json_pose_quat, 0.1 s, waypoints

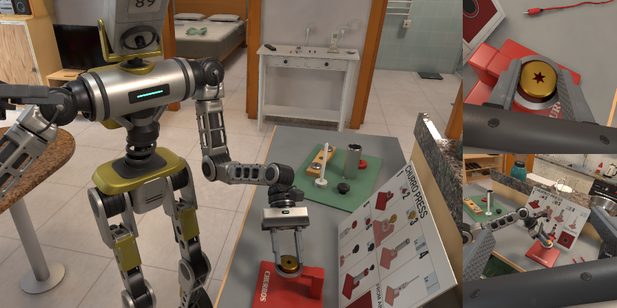R 253 -263 513, 43 90 -11, 83 -34 43, 110. L 557 97 115, 65 -44 -62, -56 -83 0, 42. Base. Camera 946 -384 737, -68 54 -49, 62 79 0
{"right": {"position": [0.253, -0.263, 0.513], "rotation": [0.222, -0.524, -0.528, -0.630], "gripper": 0.110}, "left": {"position": [0.557, 0.097, 0.115], "rotation": [0.129, 0.859, -0.262, 0.419], "gripper": 0.042}, "base": [0.000, 0.000, 0.000]}

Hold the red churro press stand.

{"right": {"position": [0.252, -0.264, 0.513]}, "left": {"position": [0.556, 0.097, 0.113], "rotation": [0.126, 0.860, -0.261, 0.421], "gripper": 0.032}}
